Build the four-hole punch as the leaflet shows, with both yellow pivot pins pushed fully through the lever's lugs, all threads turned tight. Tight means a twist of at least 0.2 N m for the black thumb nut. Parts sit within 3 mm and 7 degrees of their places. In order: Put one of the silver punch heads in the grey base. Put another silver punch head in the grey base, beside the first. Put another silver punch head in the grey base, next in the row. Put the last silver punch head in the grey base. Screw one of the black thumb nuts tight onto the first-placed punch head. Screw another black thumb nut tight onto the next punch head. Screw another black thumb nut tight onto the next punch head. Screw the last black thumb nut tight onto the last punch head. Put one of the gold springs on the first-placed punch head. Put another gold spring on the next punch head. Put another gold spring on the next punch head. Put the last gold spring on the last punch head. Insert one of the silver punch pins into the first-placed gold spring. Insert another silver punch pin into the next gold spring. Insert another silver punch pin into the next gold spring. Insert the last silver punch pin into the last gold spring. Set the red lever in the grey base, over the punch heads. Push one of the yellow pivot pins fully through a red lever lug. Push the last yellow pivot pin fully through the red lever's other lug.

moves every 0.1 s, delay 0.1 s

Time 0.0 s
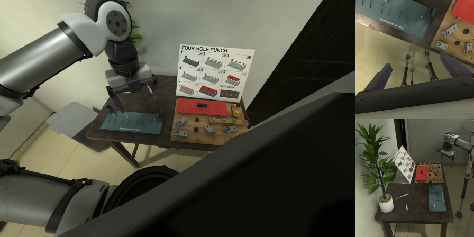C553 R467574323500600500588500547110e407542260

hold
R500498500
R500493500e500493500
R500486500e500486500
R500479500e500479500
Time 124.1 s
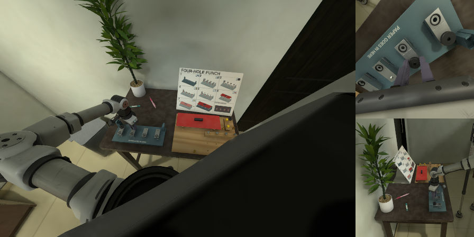C553 R427662354499600501429499570023e406566274

R500500501501564500500
R500500501501564500500
R500500501500564500500
R500500501501563500500
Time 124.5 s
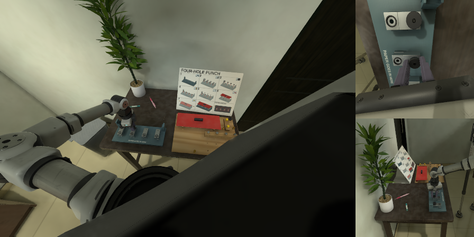C553 R427662354499600500522500598023e406567274

R500500501501563500500
R500500501500564500500
R500500501501563500500
R500500501501555500500
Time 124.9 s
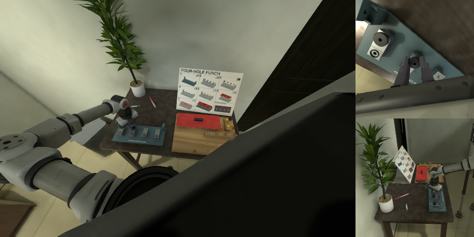C553 R427662355499600501589500545023e406568274

R500500500500545500500
R500500500500527500500
hold
hold
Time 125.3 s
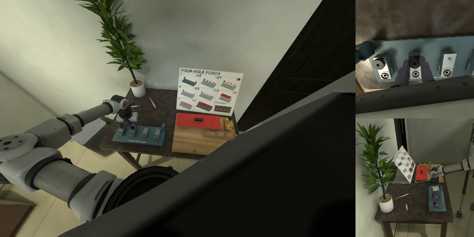C553 R427662354499600500600501504023e406568274

hold
R500500501501500500510
R500500501501500500508
hold
hold
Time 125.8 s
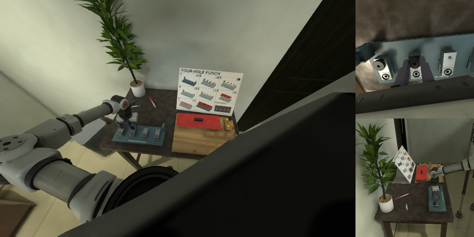C553 R427662355499600501600501504023e406568273

hold
hold
R500500499500491500500
R500500499500476500500
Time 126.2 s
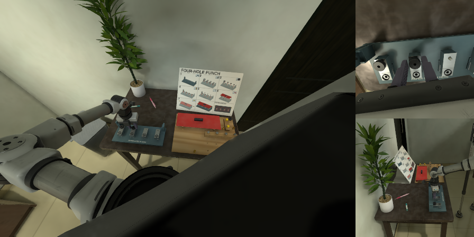C553 R427662355499600501600501508031e406568273

R499500500500459500500
R499500500500446500500
R500500500500439500500
R501500500500437499500
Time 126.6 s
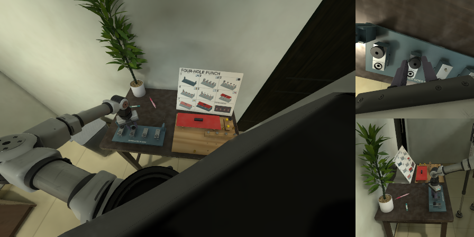C553 R427662355499600501579500561031e406567274

R501500500500436499500
R500500500500436500500
R500500500500436500500
R500500500500437499500e500500500
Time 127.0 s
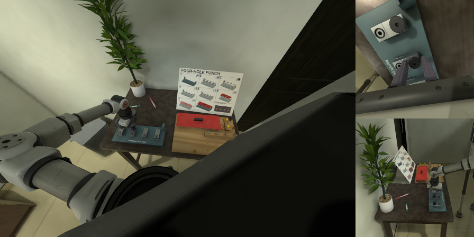C553 R427662355499600501491499600031e406566274

R500500500500437499500
R500500500500436500500
R500500500500436500500
R500500500500437500500e500499500
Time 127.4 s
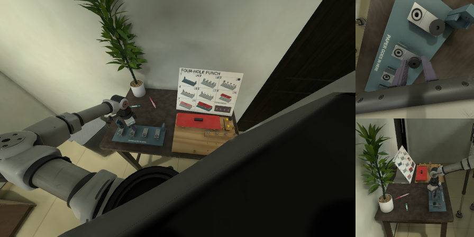C553 R427662355499600501417499555031e406566275

R500500500500437500500
R500500500500436500500
R500500500500436500500
R500500500500436500500
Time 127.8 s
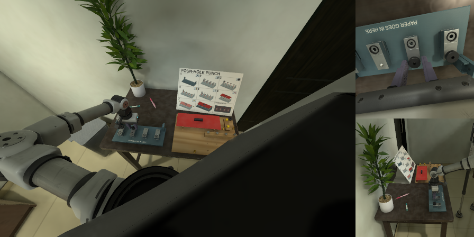C553 R427662355499600501405499470031e406565275

R500500500500437500500
R500500500501437500500
R500500500501436500500
R500500499500436500500e500498499
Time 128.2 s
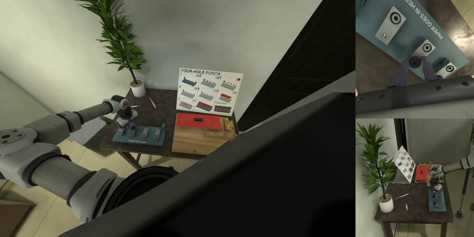C553 R427662355499600501464501407031e407563275

R500500500500436499500
R500500500500437499500
R500500500500441500500
R500500500500449500500
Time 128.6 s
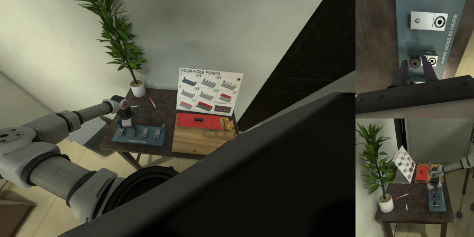C553 R427662354499600501548501412031e407562276

R500500500500464500486
R500500500500482500500
hold
hold
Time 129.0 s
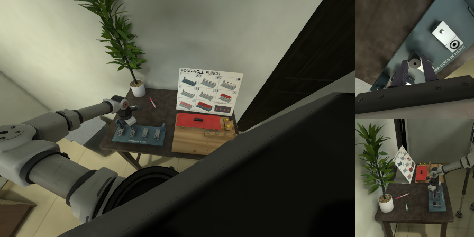C553 R427662355499600501574502433031e407561276

hold
hold
R499500500500509500500
R500500500500525500500
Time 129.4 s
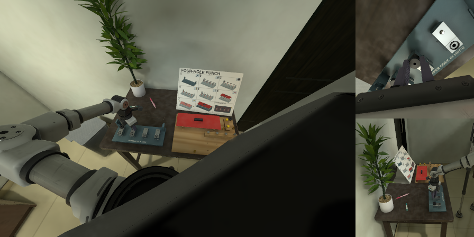C553 R427662355499600501571502430024e407562276

R500500500500541500490
R500500500500554500500
R499500501500561500500
R499500501500563501500
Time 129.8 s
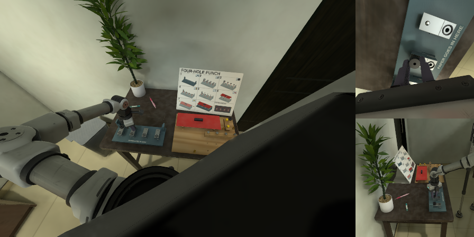C553 R427662354499600501510501400023e407563275

R499500501500563501500
R499500501500564501500
R499500501500564501500
R499500501500564501500
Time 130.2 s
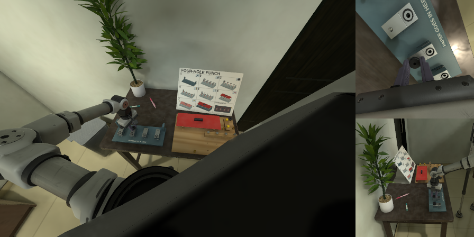C553 R427666354500600501437500423023e406569275

R499500501500563501500
R499500501500563501500
R499500501500564501500
R500500501500564501500
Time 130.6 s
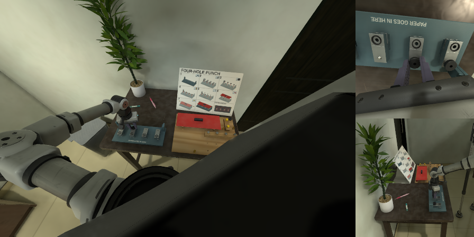C553 R427667354500600501401500511023e406570274

R500500501501564501500
R500500501501564501500
R500500501501564501500
R500500501501564501500
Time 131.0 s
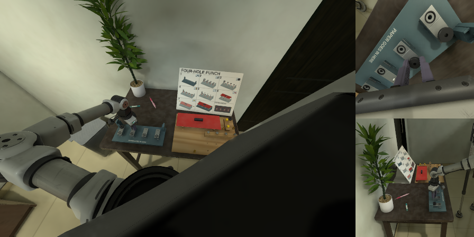C553 R427662354499600501447499585023e406567274

R500500501501564501500
R500500501501563500500
R500500501500563500500
R500500501500564500500
